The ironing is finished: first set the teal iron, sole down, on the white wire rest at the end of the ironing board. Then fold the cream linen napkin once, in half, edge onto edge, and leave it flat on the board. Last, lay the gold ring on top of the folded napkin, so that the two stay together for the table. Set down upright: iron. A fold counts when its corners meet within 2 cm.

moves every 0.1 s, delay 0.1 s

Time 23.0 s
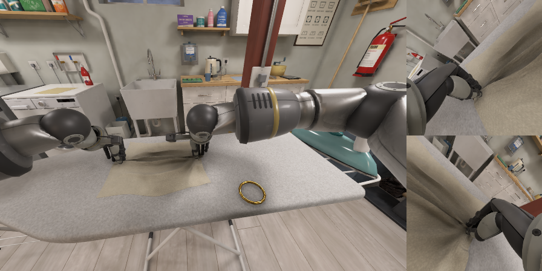C532 R495576344500600501488499599000t512527604i519537604m503539605r490537602l477540592e576521306 L433576336500600500512500401000t512468606i518457606m503459606r490462602l477460592e382533253

Rt502520493i497492496 L499504500
Lt502478491m501507497
hold
hold
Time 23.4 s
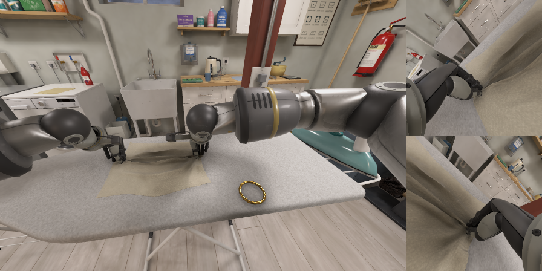C532 R495576344500600501488499599000t512527604i519537604m503538605r490537602l477540592e576521306 L432576336500600500512500401000t513467605i521458605m505460606r490462602l477460592e382533253

R501496500 L500497500
R501486500 L500487500
R501472500 L500473499
R501462497499500500500 L500461497500500500500
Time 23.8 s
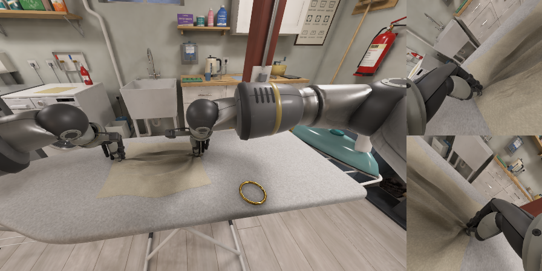C532 R495570343500600500488500599000t512527604i519537604m503537605r489538602l477540592e576518305 L432570336500600500512500401000t514467605i521458605m505460606r490462602l477460592e382531253

R501458493498500500500 L500458494499500500500e501481499
R502460491497500500500 L500460491497500500500e501480499
R503460487497500499500 L501460486496500499500e500482497
R503460484496500499500 L501459483496500499500e501482497
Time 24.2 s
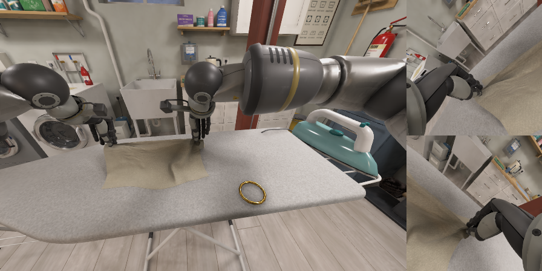C532 R496552340501600497488503599000t512527604i519537604m503536605r489538602l477540592e577509302 L433552332501600497512497401000t514467605i521458605m505460606r490462602l477460592e382524252

R503461485494500499500 L500461485494500500500
R503466489492500499500 L500467488492500500500
R501487501492500499500 L499488501492500499500
R499512514492500499500 L497512515492500499500
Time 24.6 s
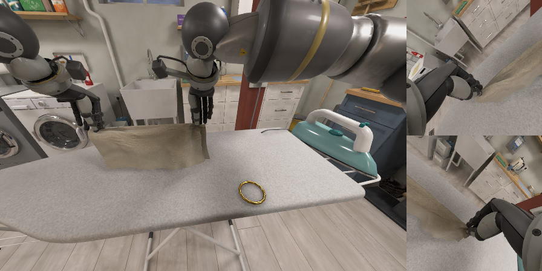C532 R497539335502599488488512599000t512527604i519537604m503536605r489538602l477540592e576504301 L433539328501599488512487401000t514466605i521458605m505460606r490462602l477460592e384518254

R498529523493500499500e492513508 L496528523492500499500
R498533525494500499500 L496532524493500499500
R498530524494500499500 L496531523494500500500
R498529523494500499500 L496530523495500500500e511507516
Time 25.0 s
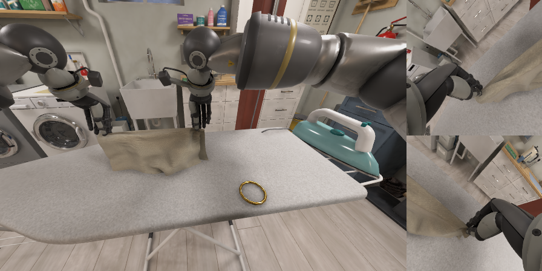C532 R496549342503598479488521597000t512528604i519537604m503536605r489538602l477540592e574507303 L432548335503597478511478403000t514466605i521458605m505459606r490462602l477460592e387520259

R498530525493500499500 L496531525494500500500
R498530526493500499500 L496529526493499499500
R498527528492500499500 L496528527491499499500
R498525529491500499500 L496525528491500499500
